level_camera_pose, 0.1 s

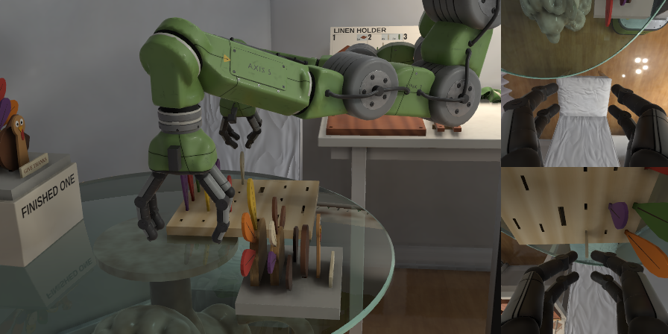R -39 501 1698, 6 94 34, -99 1 15, 19, tips 18 -17 146, 18 17 146, -18 17 146, -18 -17 146. L -105 392 889, 0 100 0, 99 0 -15, 79, tips 18 48 147, 18 -47 147, -18 -47 147, -18 47 147. Base. Camera 651, -1 32 95, 100 3 0
R490625674506594534401501515019t500500500i500500500m500500500r500500500 L474598472500600500599500485079t500500500i500500500m500500500r500500500 B500500500

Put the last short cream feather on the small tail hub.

R490628676506593535401500515019i500501500m500501500 L474598472500600500599500485080t500499500i500499500
